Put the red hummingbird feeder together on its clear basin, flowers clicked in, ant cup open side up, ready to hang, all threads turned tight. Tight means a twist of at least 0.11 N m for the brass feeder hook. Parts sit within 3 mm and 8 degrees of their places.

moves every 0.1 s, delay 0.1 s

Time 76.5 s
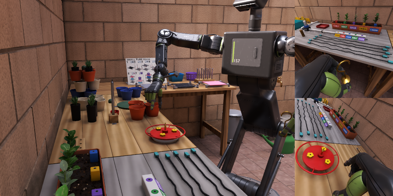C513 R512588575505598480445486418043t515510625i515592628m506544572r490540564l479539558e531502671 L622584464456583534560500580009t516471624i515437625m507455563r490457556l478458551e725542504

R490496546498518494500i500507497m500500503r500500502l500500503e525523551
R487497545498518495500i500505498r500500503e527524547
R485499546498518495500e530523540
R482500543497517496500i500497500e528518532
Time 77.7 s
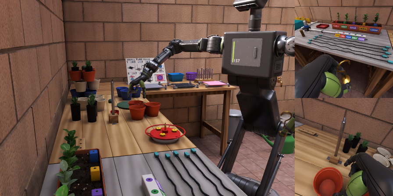C513 R482586621500592461402493483053t515500624i515593626m506544574r490540566l479539560e550514699 L622584464456583534560500580009t516471624i515437625m507455563r490457556l478458551e725542504

R461499524495518498500
R462500523495518498500
R464503522494518499500
R470510520495518499500
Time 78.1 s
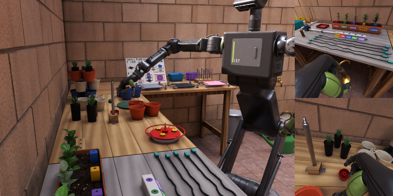C513 R464587631492589455401497511053t515500624i515593626m506544574r490540566l479539560e546513695 L622584464456583534560500580009t516471624i515437625m507455563r490457556l478458551e725542504

R478517518495517499500
R487519513496514500500
R494518509497510501500
R498510505498506501500
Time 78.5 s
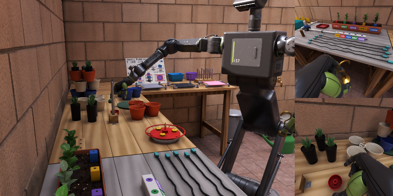C513 R454593638482586451406500534053t515500624i515593626m506544574r490540566l479539560e541514689 L622584464456583534560500580009t516471624i515437625m507455563r490457556l478458551e725542504

R500503502
hold
hold
hold
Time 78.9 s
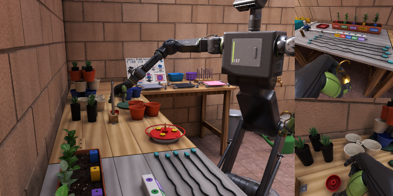C513 R453596639479585451408500539053t515500624i515593626m506544574r490540566l479539560e540514687 L622584464456583534560500580009t516471624i515437625m507455563r490457556l478458551e725542504

hold
hold
R501498500
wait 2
R500506498
R498514495
R496522492
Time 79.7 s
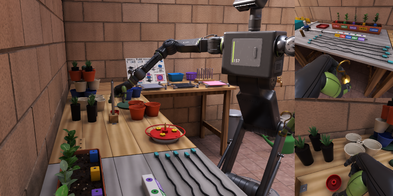C513 R452599638479585451408500539053t515500624i515593626m506544574r490540566l479539560e538515685 L622584464456583534560500580009t516471624i515437625m507455563r490457556l478458551e725542504

R495526491
R495526491
R496523491
R498517493
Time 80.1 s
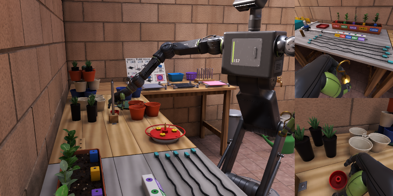C513 R450611634479585451408500539053t515500624i515593626m506544574r490540566l479539560e534522676 L622584464456583534560500580009t516471624i515437625m507455563r490457556l478458551e725542504

R499511495
R500504497 Lt499482494
R500500499
hold
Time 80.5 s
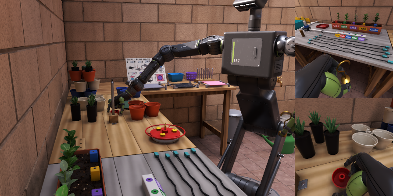C513 R449614632479585451408500539053t515500624i515593626m506544574r490540566l479539560e533525674 L622584464456583534560500580009t515471624i515437625m507455563r490457556l478458551e725542504

hold
R501498500t500506500i500495500
Lt502482494
Rt500506500
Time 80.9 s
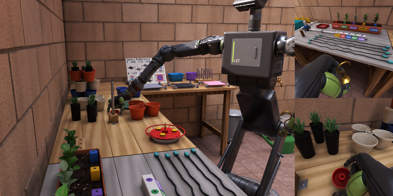C513 R449614632479585451408500539049t515503624i515591626m506544574r490540566l479539560e533525674 L622584464456583534560500580009t514471624i515437625m507455563r490457556l478458551e725542504

R501498501t499506500i499496500
Rt500506500i500496500
R501498500t500505500i500496500
Rt500505500i500496500
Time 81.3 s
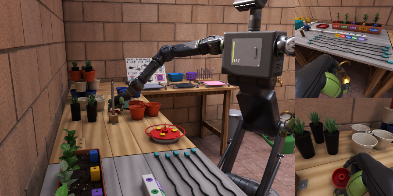C513 R449614632479585451408500539038t515511624i515585626m506544574r490540566l479539560e533524674 L622584464456583534560500580009t515471624i515437625m507455563r490457556l478458551e725542504

Ri500495500
Rt500503500
Rt500503500i500495500 Lt503482494
Rt500503500i500495500
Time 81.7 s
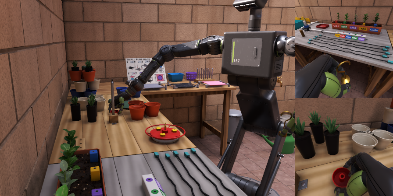C513 R449614632479585451408500539033t515514624i515581626m506544574r490540566l479539560e533524674 L622584464456583534560500580009t515471624i515437625m507455563r490457556l478458551e725542504

Rt500499500i500499500
R501498500t501507499i501493499m500500499r500500499l500500499
R501495500t501515498i501486498m500500497r500500497l500500497
R501488501t502521497i502481497l501500497
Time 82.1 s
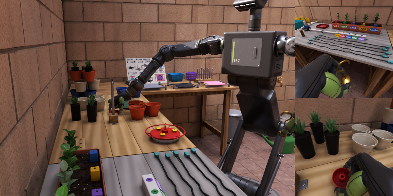C513 R449613632479585451408500539031t515515624i515578625m506544573r490540565l479539559e533524674 L622584464456583534560500580009t516471624i515437625m507455563r490457556l478458551e725542504

R502480499500499500500t501520497m500500497r500500497
R507470493500496500500t501521496i502479496m500500497r500500497l501501497
R512461485500491500500m500500497r500500497
R517459478500486500500m500500497r500500497
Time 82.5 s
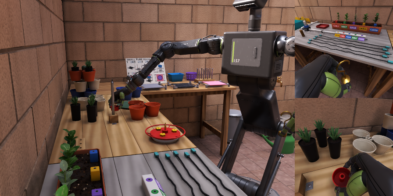C513 R452601629482585450406500533029t515516624i515578625m506544569r490540561l479540555e535517680 L622584464456583534560500580009t516471624i515437625m507455563r490457556l478458551e725542504

R521460473500483500500m500500497r500500497l500500498e510488518
R522461470500482500500e511493517
R523462469500481500500m500500497r500501497l500500498
R524465467500481500500
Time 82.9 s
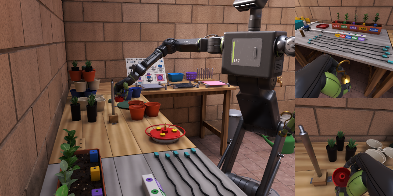C513 R461585616495585447400500508029t515516624i515578625m506544566r491540559l479540553e539513687 L622584464456583534560500580009t516471624i515437625m507455563r490457556l478458551e725542504

R526470464500480500500m500500497l500501498
R528478462501480500500
R530485459500480500500m500501498r499501499
R531492457500481500500
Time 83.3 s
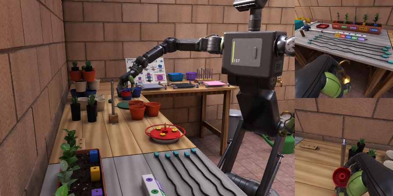C513 R473575600511585448402500479030t515516624i515578625m506544563r490541557l479541551e539511686 L622584464456583534560500580009t516471624i515437625m507455563r490457556l478458551e725542504

R531497457500482500500r499501499l500501499e489495483
R531498457500482500500e487494480 Le500498500
R531499456500482500500e487496477
R532500456500482500500r500502500e487498475
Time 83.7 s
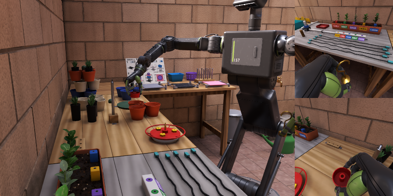C513 R485574584523585452410500457030t515516624i515578625m506545563r490542556l478542551e535509680 L622584464456583534560500580009t516471624i515437625m507455563r490457556l478458551e725541504

R533499457499482500500e487498473
R532500457500482500500
R531503457500482500500
R531506457500482500500
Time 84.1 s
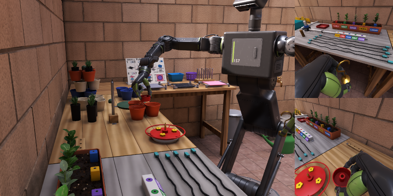C513 R500575565535585460425500434030t515516624i515578625m506545563r490543556l478542550e529509668 L622584464456583534560500580009t516471624i515437625m507455563r490457556l478458551e725542504

R531509458500482500500
R531512458499482500500
R530515459499482500500e495518460
R527518463500484500500e497519458
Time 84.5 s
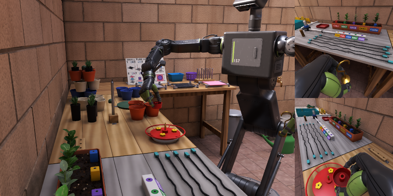C513 R513580547545585471445500416030t515516624i515578625m506545563r490543556l478542550e525515653 L622584464456583534560500580009t516471624i515437625m507455563r490457556l478458551e725542504

R522521469500487500500e500520462
R514523482499492500500
R506519493499496501500
R501511500
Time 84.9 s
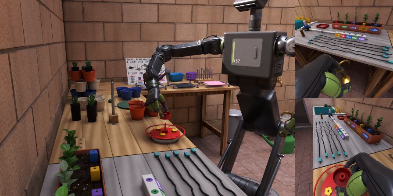C513 R522590535549585479461500408030t515516624i515578625m506545563r490543556l478542550e525524637 L622584463456583534560499580009t516471624i515437625m507455563r490457556l478458551e725542504

hold
R500499502
hold
hold
hold
